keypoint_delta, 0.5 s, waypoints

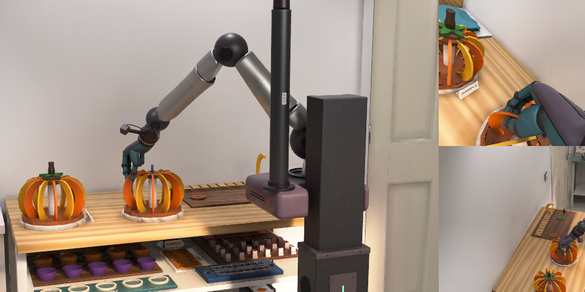R -291 493 2329, -9 100 -3, -60 -3 80, 3, tips 15 37 124, 24 56 125, 6 55 125, -10 41 62, -21 40 56. Base. Camera 637, 0 17 99, 100 0 0

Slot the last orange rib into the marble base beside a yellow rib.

R509502507488498497493498490t500503499i500498500m500499500r500500500l500500500 B500500500
